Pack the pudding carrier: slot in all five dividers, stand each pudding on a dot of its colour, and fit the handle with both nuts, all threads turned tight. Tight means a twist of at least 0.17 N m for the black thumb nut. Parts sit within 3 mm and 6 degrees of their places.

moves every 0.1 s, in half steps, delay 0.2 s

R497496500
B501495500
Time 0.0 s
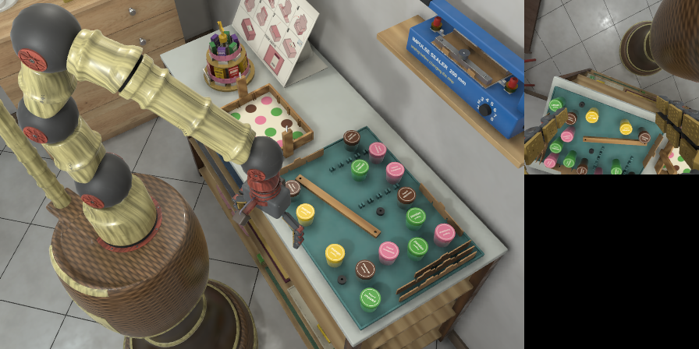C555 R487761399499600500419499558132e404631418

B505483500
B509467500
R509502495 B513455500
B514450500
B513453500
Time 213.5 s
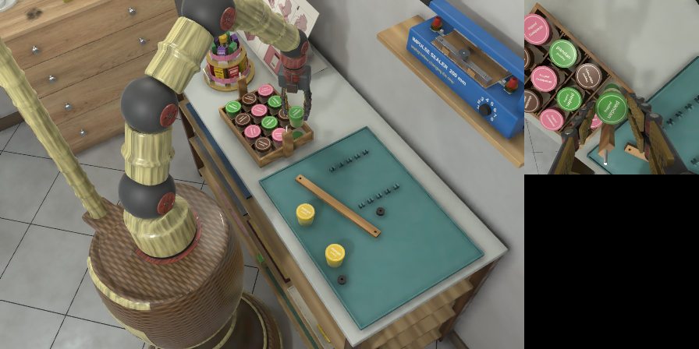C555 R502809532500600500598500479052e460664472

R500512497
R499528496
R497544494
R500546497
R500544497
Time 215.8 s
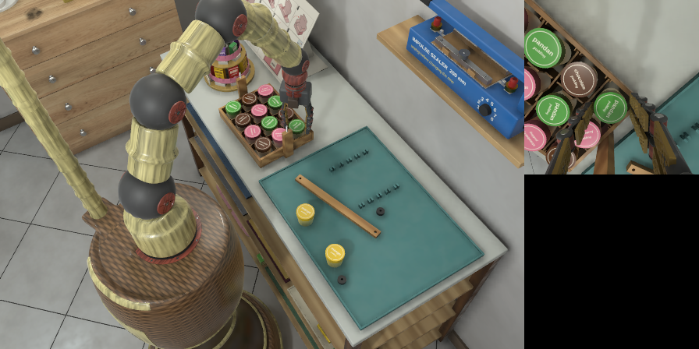C555 R502825532500600500598500479060e465673478

R507430490500486500500
R516422479500474500500
R536422466500466500500
R551434449499464501500
R560454432499464501500
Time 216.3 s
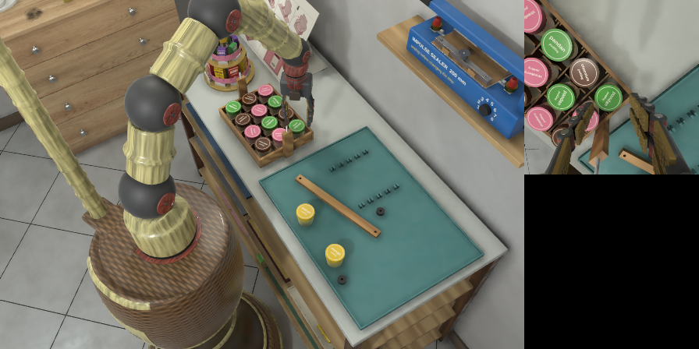C555 R504813530500600500599500489058e462665472

R562468420500462500500
R556482411499462499500
R545492405499462499500
R534502402499462499500
R522506399499462499500
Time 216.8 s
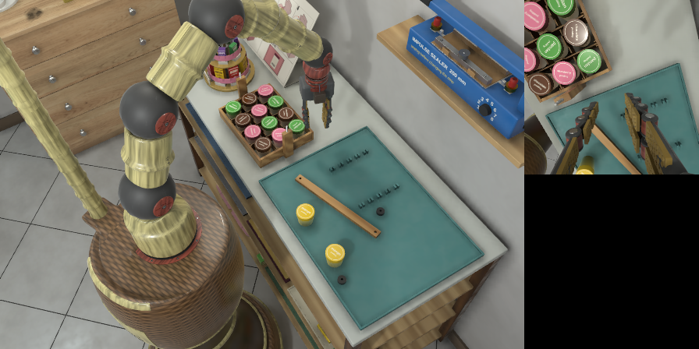C555 R519802513500600501598500522044e466658460

R510508397497462500500
R501506397497462500500
R491510404499466499500
R487512416499470499500
R483518433499474499500
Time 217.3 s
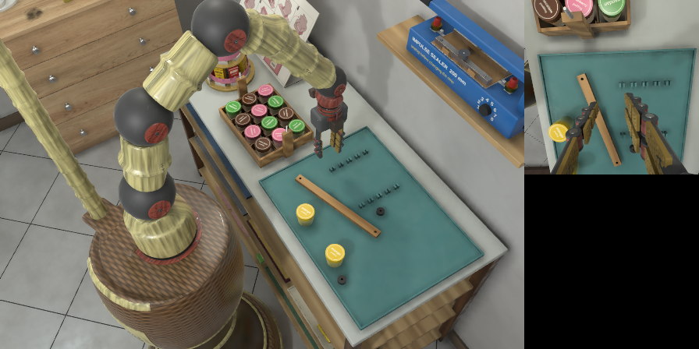C555 R525804487499600500584500554044e469655447

R484524449497478500500
R489526469497482500500
R492522483499488499500
R494512494499494499500
hold
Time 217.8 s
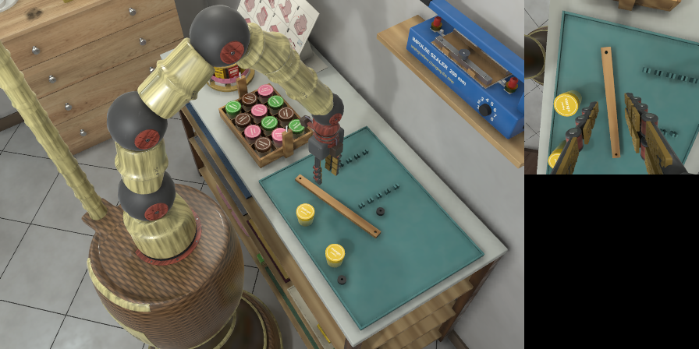C555 R522810471500600500570500572044e470654441

hold
R497496497500500500500
hold
hold
hold
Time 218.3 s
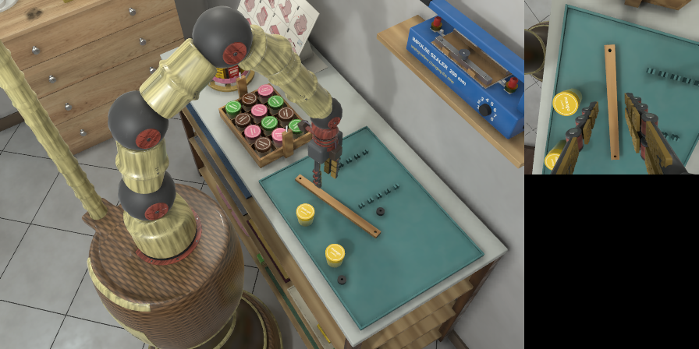C555 R521812470500600499568500573044e470655441

hold
R497496503
hold
R496498501
R497498500
hold
